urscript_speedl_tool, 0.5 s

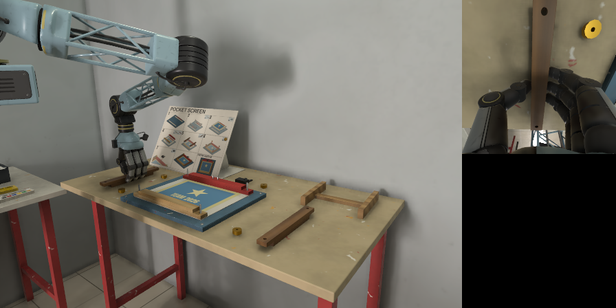R -414 403 1287, 0 100 -1, 78 -1 -62, 24, tips 0 -24 175, 30 23 178, 0 23 178, -30 23 178. Camera 433, -1 25 97, 100 2 0

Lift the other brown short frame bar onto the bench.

speedl(in_tool([0.001, -0.001, 0.012, 0.00, 0.00, 0.00]), a=5)
rq_move(240)
set_thumb([0.000, 0.000, 0.000])
set_index([0.000, 0.000, 0.000])
set_middle([0.000, 0.000, 0.000])
set_ring([0.000, 0.000, 0.000])
